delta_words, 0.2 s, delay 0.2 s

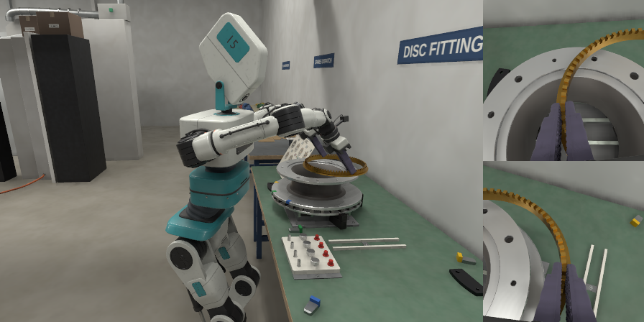R 441 382 1171, 56 82 12, 21 0 -98, 7. L 390 379 1420, 56 82 11, 18 0 -98, 7. Base. Camera 665, 0 28 96, 100 1 0

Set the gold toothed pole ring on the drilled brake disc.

R left 1 up 3 near 1 cw 1 close 7 L left 2 up 2 away 1 ccw 1 close 7 B488499602
